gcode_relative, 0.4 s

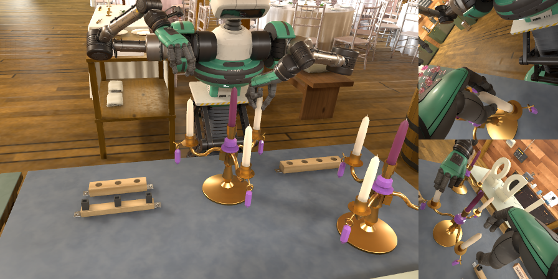R 375 -252 390, 14 9 -99, 83 53 17, 50, tips 15 14 125, 24 79 126, 6 79 125, -10 40 66, -21 39 59. L 421 -2 278, -2 -6 -100, 68 73 -6, 11, tips 16 -31 124, 24 -59 125, 6 -56 124, -10 -43 56, -22 -42 51. Base. Camera 1386 -409 716, -85 21 -49, 22 97 4

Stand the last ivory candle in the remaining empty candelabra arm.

T1 G91 G1 X0.0 Y0.0 Z0.0 A0.0 B0.0 C0.0 S50.2
T2 G91 G1 X-0.3 Y-0.9 Z14.5 A-0.3 B-0.3 C0.0 S0.2
